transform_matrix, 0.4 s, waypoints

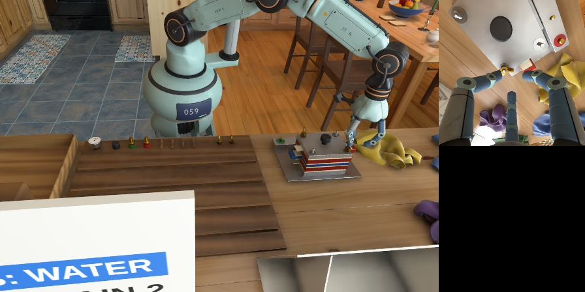R 541 351 140, 0 1 -100, -16 99 1, 42, tips 0 -28 147, 25 15 146, -25 14 147. Base. Camera 1040 -329 681, -70 32 -63, 38 92 5
matrix: -0.987 -0.159 -0.003 0.541 -0.159 0.987 0.005 0.351 0.002 0.006 -1.000 0.140; gripper: 0.042; thumb: 0.000 -0.028 0.147; index: 0.025 0.015 0.146; middle: -0.025 0.014 0.147
base: 0.000 0.000 0.000

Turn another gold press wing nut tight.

matrix: -0.898 -0.440 -0.004 0.540 -0.440 0.898 0.004 0.332 0.002 0.005 -1.000 0.140; thumb: 0.000 -0.029 0.147; index: 0.025 0.015 0.147
